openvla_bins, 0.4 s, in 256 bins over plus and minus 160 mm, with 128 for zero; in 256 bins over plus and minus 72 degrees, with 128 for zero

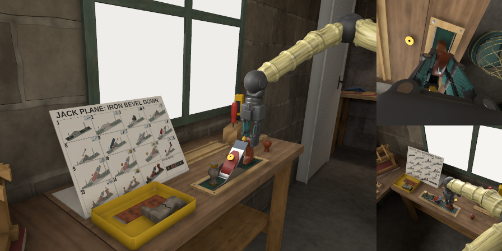R 244 61 1079, -3 97 25, 76 18 -62, 23. Base. Camera 426, 3 -97 -26

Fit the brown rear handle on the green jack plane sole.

128 129 128 128 128 128 94 128 128 128
